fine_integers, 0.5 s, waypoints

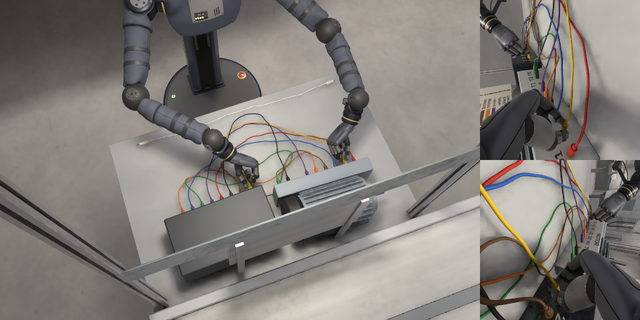R 741 -57 57, 75 -11 -65, 2 99 -14, 2, tips 13 34 124, 16 57 126, 7 44 67, -10 41 60, -22 41 54. L 761 295 57, 75 8 -66, 2 99 14, 1, tips 12 -35 125, 16 -57 126, 7 -44 67, -10 -42 60, -21 -40 54. Base. Camera 1278 -254 1688, -36 11 -93, 33 94 -2
74103,-5660,5655,-489,22898,-1685,153,1298,3413,12443,1630,5708,12565,676,4423,6735,-991,4127,5978,-2182,4058,5416,76081,29481,5709,969,22929,1486,93,1242,-3477,12487,1586,-5750,12562,652,-4389,6658,-1005,-4192,5966,-2144,-4036,5372,0,0,0

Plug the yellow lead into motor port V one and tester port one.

74767,-5655,5638,-492,22896,-1685,0,1488,4669,12082,1796,4552,12209,681,4535,6332,-987,4302,5645,-2169,4170,5166,76667,29431,5746,966,22928,1488,0,1338,-4557,12171,1784,-4803,12263,653,-4496,6332,-1004,-4292,5635,-2152,-4156,5155,-3,0,0
